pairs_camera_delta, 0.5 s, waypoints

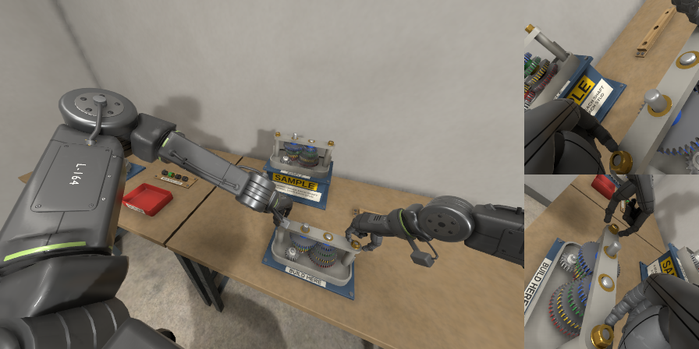R 256 184 468, 1 79 61, -75 -40 53, 15, tips 13 20 104, 13 58 105, 5 36 62, -8 34 55, -18 33 50. L 59 136 529, 0 79 61, -66 46 -59, 15, tips 13 -20 104, 13 -59 105, 5 -37 62, -8 -34 56, -18 -33 50. Base. Camera 577, 0 -79 -62

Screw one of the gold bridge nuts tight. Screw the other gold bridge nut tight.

R: position x=+0 y=+0 z=-1 rotation rx=+0.3 ry=-42.4 rz=-32.0 grip=-1 thumb thumb_x=+0 thumb_y=+0 thumb_z=+0 index index_x=+0 index_y=+0 index_z=+0 middle middle_x=+0 middle_y=+0 middle_z=+0 ring ring_x=+0 ring_y=+0 ring_z=+0 little little_x=+0 little_y=+0 little_z=-1 | L: position x=+2 y=+0 z=+0 rotation rx=+0.3 ry=-41.3 rz=-32.6 grip=-1 thumb thumb_x=+0 thumb_y=+0 thumb_z=+0 index index_x=+0 index_y=+0 index_z=+0 middle middle_x=+0 middle_y=+0 middle_z=-1 ring ring_x=+0 ring_y=+0 ring_z=-1 little little_x=+0 little_y=+0 little_z=+0
